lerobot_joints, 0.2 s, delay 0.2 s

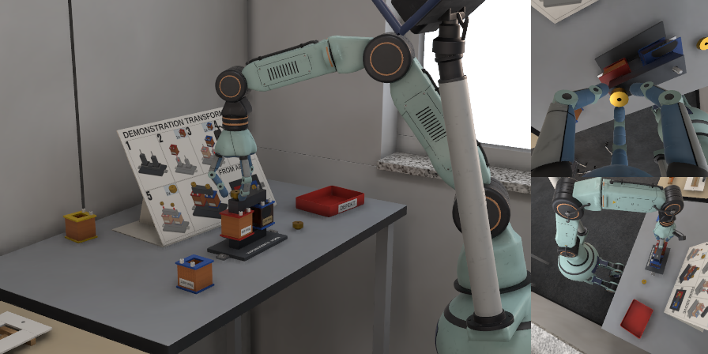R joints -15 16 80 -3 72 168, 502 126 147, 0 0 -100, -88 -47 0, 36, tips 0 -26 147, 23 13 147, -23 13 147. Torso joints 110. Base. Camera -474 1721 717, 47 -84 -28, -87 -49 -1
{"j1.pos": -14.9, "j2.pos": 16.1, "j3.pos": 79.8, "j4.pos": -3.2, "j5.pos": 72.4, "j6.pos": 167.7, "grip.pos": 26, "thumb_x.pos": 0.0, "thumb_y.pos": -26.3, "thumb_z.pos": 146.5, "index_x.pos": 22.7, "index_y.pos": 12.8, "index_z.pos": 146.6, "middle_x.pos": -22.7, "middle_y.pos": 13.0, "middle_z.pos": 146.8, "t1.pos": 110.2, "forward.pos": 0.0, "left.pos": 0.0, "turn_left.pos": 0.0}

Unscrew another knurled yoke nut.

{"j1.pos": -14.9, "j2.pos": 16.1, "j3.pos": 79.8, "j4.pos": -3.2, "j5.pos": 72.4, "j6.pos": 166.1, "grip.pos": 7, "thumb_x.pos": 0.0, "thumb_y.pos": -17.7, "thumb_z.pos": 146.5, "index_x.pos": 14.6, "index_y.pos": 8.6, "index_z.pos": 146.8, "middle_x.pos": -14.7, "middle_y.pos": 8.2, "middle_z.pos": 146.9, "t1.pos": 110.2, "forward.pos": -0.1, "left.pos": 0.0, "turn_left.pos": 0.0}
